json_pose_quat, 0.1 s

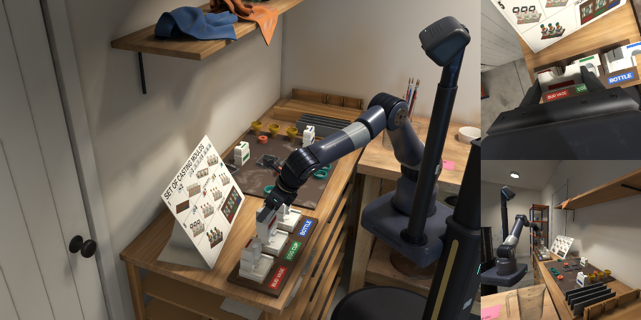R 155 617 217, 44 19 -88, 48 -88 5, 74. Base. Camera -743 1324 1050, 72 -49 -50, -57 -82 -1
{"arm": {"position": [0.155, 0.617, 0.217], "rotation": [0.036, -0.937, -0.247, -0.245], "gripper": 0.074}, "base": [0.000, 0.000, 0.000]}

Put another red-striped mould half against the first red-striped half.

{"arm": {"position": [0.112, 0.645, 0.193], "rotation": [0.039, -0.934, -0.257, -0.244], "gripper": 0.064}}
